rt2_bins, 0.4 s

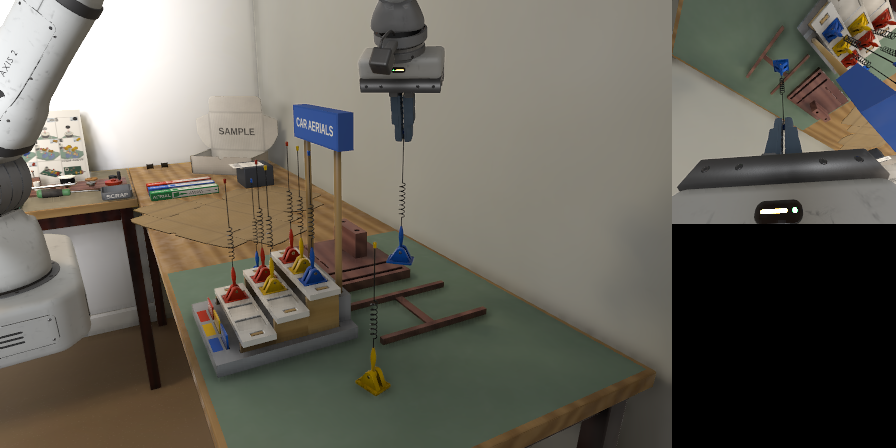R 623 -313 330, 28 24 -93, -65 76 0, 3. Base. Camera 159 -866 431, 50 80 -33, 85 -53 -1

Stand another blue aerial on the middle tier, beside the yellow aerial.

0 59 115 135 128 127 182 255 128 128 128
